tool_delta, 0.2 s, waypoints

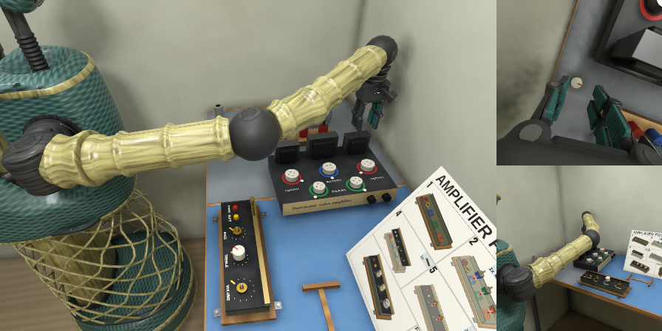R 351 587 892, -1 100 0, -98 -1 -19, 43. Base. Camera 685, -3 64 76, 100 5 0

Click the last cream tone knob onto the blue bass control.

R500496536501500500500 B500500500
